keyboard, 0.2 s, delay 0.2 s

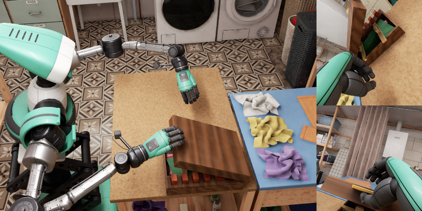R 19 938 804, 61 53 59, 63 -77 5, 34, tips 15 22 124, 21 71 125, 4 72 125, -13 71 122, -28 74 109. L 91 1030 1088, 25 97 -3, -11 6 99, 4, tips 15 -38 125, 21 -56 125, 4 -56 125, -12 -57 121, -27 -59 109. Base. Camera 1171, -3 70 72, 100 4 0

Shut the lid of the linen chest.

R> a5 f10 s1 i1 q1 x1
